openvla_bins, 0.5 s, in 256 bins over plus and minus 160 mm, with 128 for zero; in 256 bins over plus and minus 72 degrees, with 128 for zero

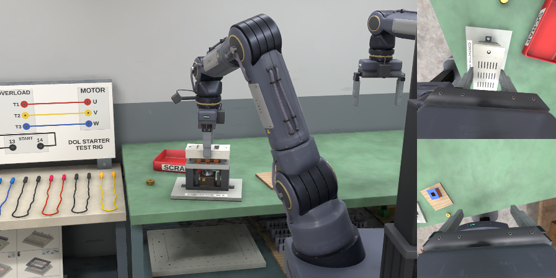R 486 -108 1558, 0 96 28, 100 -1 3, 110. L -1 28 1494, -1 96 28, 8 -28 96, 55. Base. Camera 577, 0 -96 -29

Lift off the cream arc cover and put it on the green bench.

128 128 128 128 128 128 255 143 93 151 128 128 128 117 128 128 128
